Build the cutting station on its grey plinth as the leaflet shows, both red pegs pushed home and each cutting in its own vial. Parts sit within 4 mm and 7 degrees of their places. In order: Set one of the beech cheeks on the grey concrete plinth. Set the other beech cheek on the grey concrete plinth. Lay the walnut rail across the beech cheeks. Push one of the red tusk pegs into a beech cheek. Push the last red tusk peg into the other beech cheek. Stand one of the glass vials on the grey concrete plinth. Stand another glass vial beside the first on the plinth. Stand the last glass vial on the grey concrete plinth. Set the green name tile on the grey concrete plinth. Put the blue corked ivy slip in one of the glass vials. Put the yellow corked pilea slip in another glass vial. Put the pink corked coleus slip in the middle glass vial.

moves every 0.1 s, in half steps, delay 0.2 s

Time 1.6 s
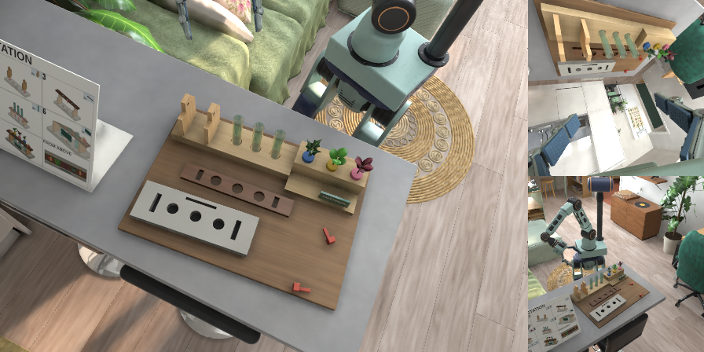C563 R495660415519551416598493517138e560586463

hold
B501498502
B503494509
B506488518
B509482526
B512477533
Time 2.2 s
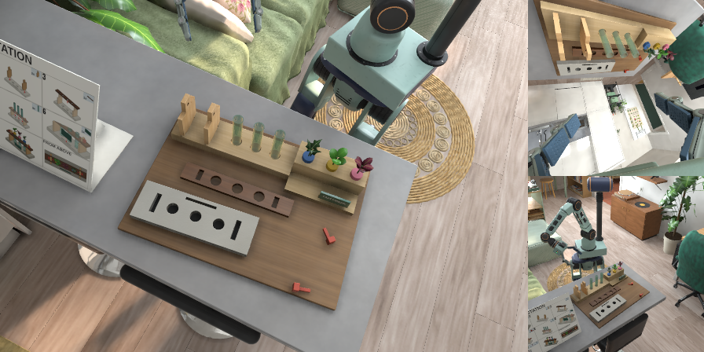C563 R494660413520551416598493519138e559586463

B514472539
B516469544
B518467548
B518466550
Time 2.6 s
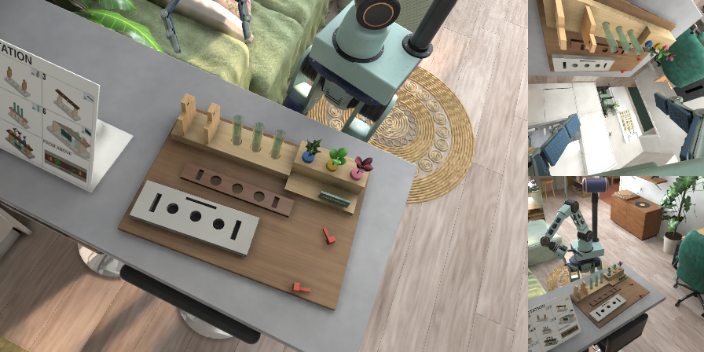C563 R487660404530551419595493531138e545586461

B518466551
B518467549
B517469545
B515472541
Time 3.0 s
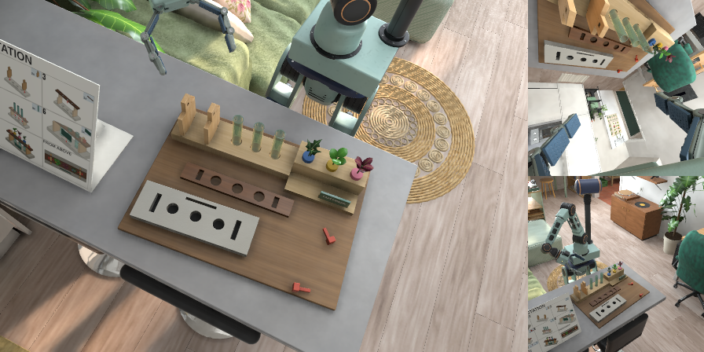C563 R482660393541551424590493543138e533586457

B513476536
B510480529
B507485521
B504491512
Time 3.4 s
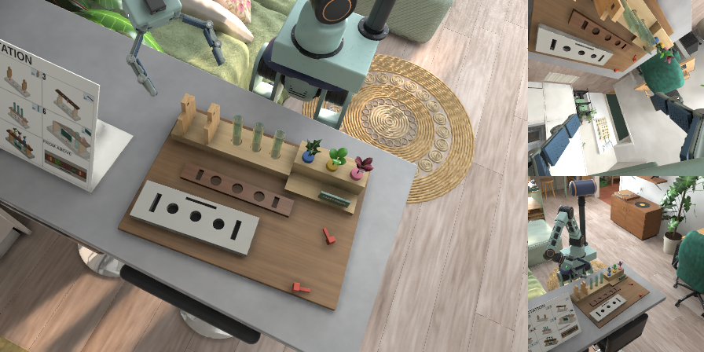C563 R478660382550551430584493554138e521586452

hold
hold
hold
hold
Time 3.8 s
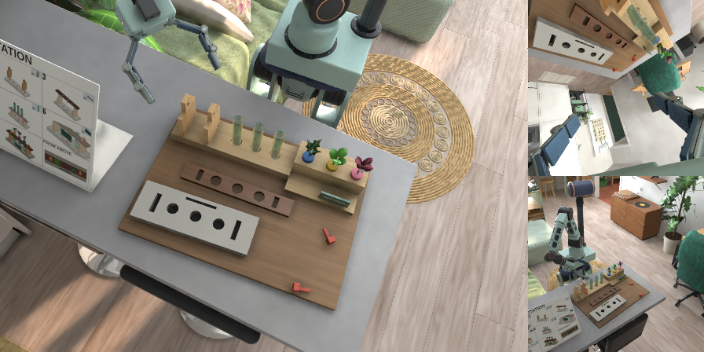C563 R477660379552551431582493556138e516586450

hold
hold
R495510494508496503500
R488522483518490507500
R481534471531482515500
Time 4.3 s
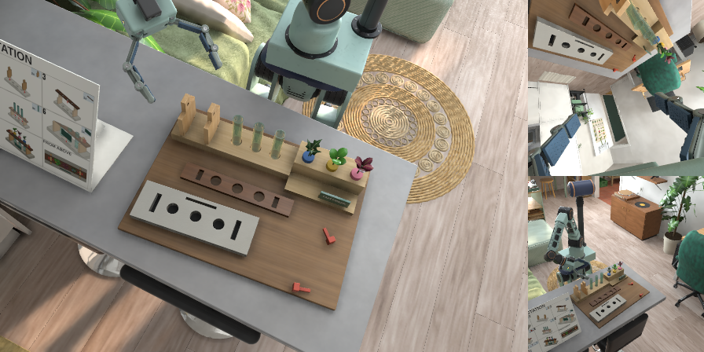C563 R477660379552553433582492557138e516586449

R476542465539478520500
R472546462546478525500
R465548461546478530500
R459542461544476535500
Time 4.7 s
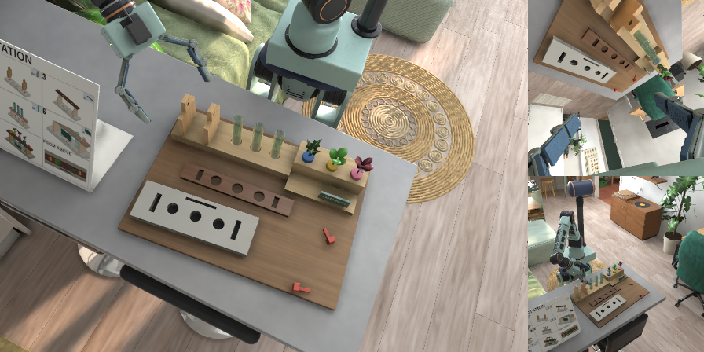C563 R472669372552575459574485566138e511591439

R452538462543478538500
R447532465541478543500
R443524466537478545500
R436516469534478546500
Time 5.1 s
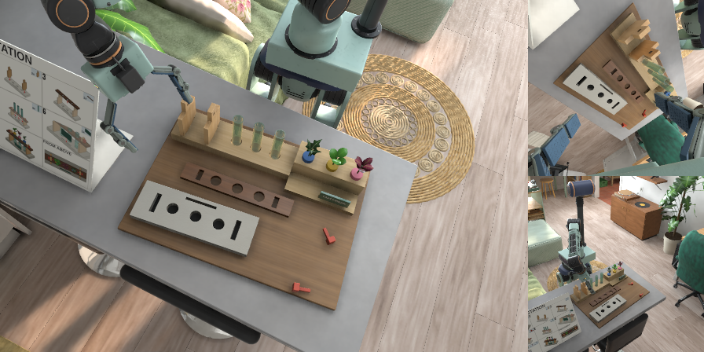C563 R461677364532595494567482572138e508601422

R429512473533478549500
R423506475530478552500
R419500475526476554500
R412494476522476554500
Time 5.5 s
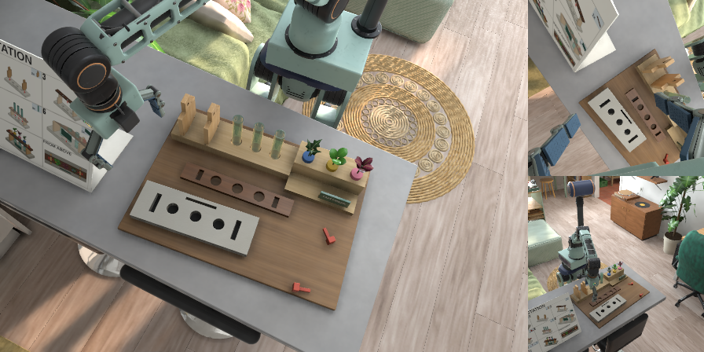C563 R449680358502598518561485578138e509608409

R410490479520476555500
R415486481515476553500
R425484483511478545500
R440488489507482534500
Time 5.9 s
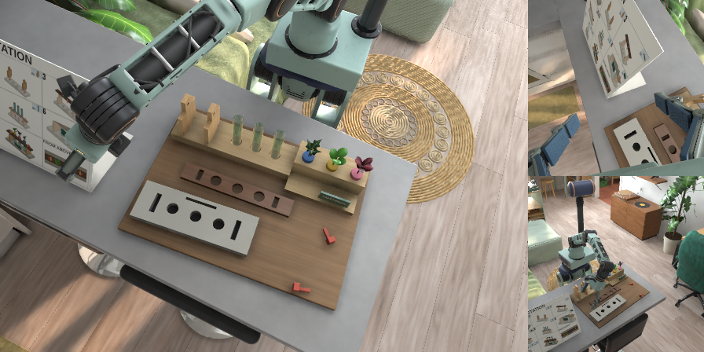C563 R428678352456584530550495587138e516615397

R458494495504486524500
R479496498502492514500
hold
hold
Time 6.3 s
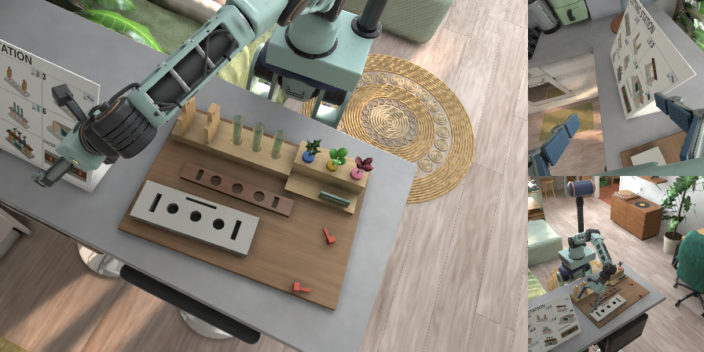C563 R419676350439574528542500591138e520615396

hold
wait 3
R499502503
hold
hold
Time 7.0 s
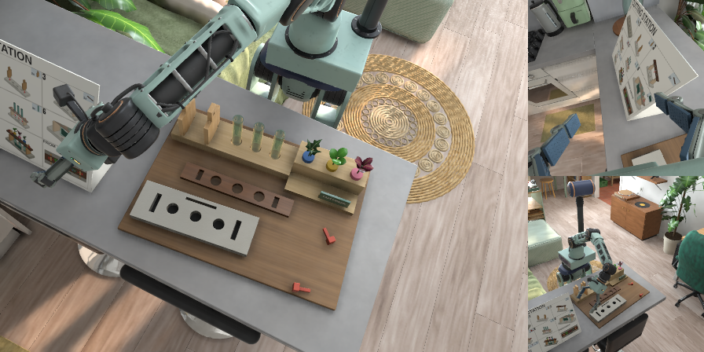C563 R419676350438573528541500591138e520614396

hold
hold
Re506504493
Re515508485
Re520510482
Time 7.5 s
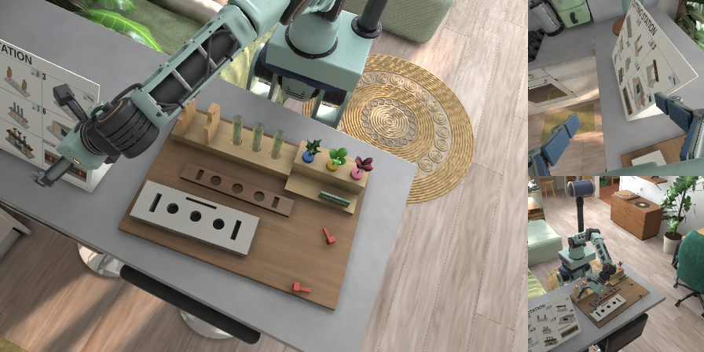C563 R419676350438573528541500591138e521614396

Re520512480
Re520514480
R501498502500500500460e520512482
R509488509500498500460e526492495
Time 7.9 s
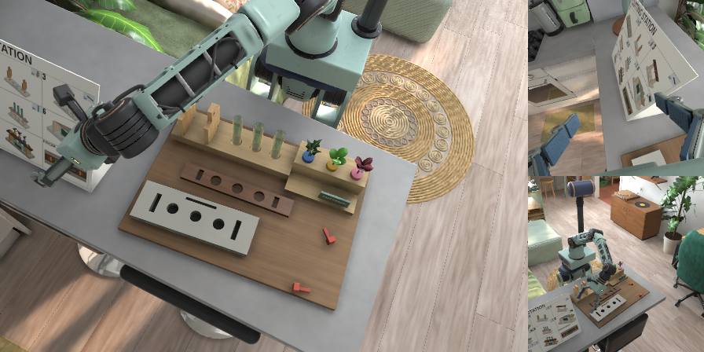C563 R419676350438573528541500591138e525617392

R518474520500494500460
R532464536500482500460
R546464549500466500460
R557466558500452500460
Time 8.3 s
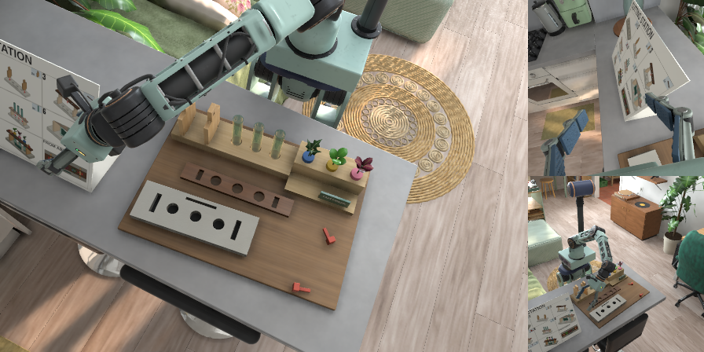C563 R422672355436573524535500594099e534609395

R559470563501442497460
R560476565501436497466
R560478565501434497500
R563480564501434497500
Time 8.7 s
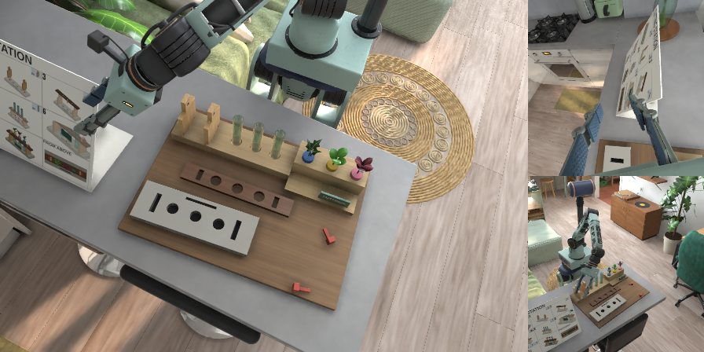C563 R435665367432573495493500600041e547585424

R564478561501434497500
R563476562501436497500
R562476564503436497500e495506675
R562478566503434497500e472530688
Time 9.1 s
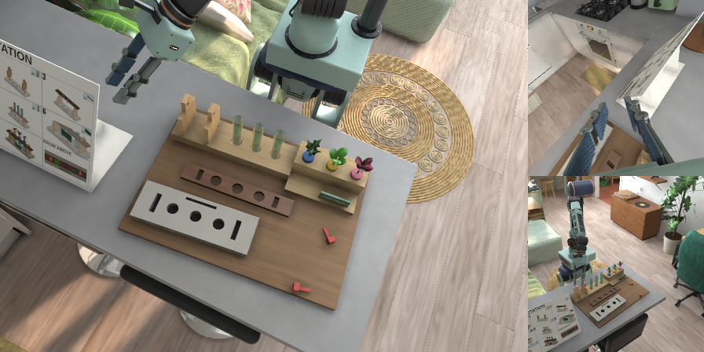C563 R449660381442573463446500584036e549577462

R563482564500434496500
R562484564501440497500
R562484564503448497500
R556486556503464497500
